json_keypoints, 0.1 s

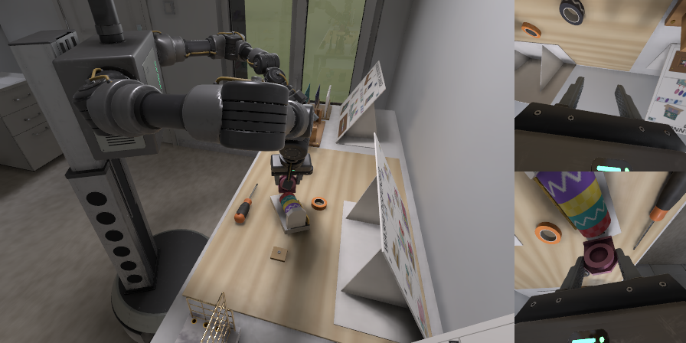R 502 -218 101, 6 40 -91, -99 15 0, 55. L 660 30 176, 59 -54 -60, 68 73 0, 57. Base. Camera 295 -887 641, 13 80 -59, 98 -18 -2
{"right": {"points": [495.2, -266.3, 211.0, 539.3, -223.5, 101.4, 465.2, -212.6, 101.4]}, "left": {"points": [589.8, 95.2, 247.8, 686.4, 58.2, 175.7, 634.0, 1.5, 175.9]}, "base": [0.0, 0.0, 0.000]}

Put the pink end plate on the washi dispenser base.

{"right": {"points": [491.2, -279.7, 187.4, 521.6, -229.1, 78.0, 456.6, -231.9, 78.0]}, "left": {"points": [590.3, 95.0, 247.2, 686.8, 58.1, 175.0, 634.5, 1.5, 175.2]}}
